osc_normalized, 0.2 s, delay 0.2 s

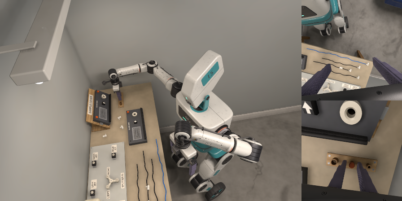R 355 -643 37, 0 0 -100, -40 -92 0, 33. L 360 240 396, 0 0 -100, 0 100 0, 128. Base. Camera 640 626 1384, -26 -61 -75, -86 51 -11

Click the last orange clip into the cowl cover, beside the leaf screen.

[-0.002, 0.000, 0.005, 0.000, 0.000, 0.000, 1.00, 0.000, 0.000, 0.000, 0.000, 0.000, 0.000, -1.00, 0.000, 0.000, 0.000]
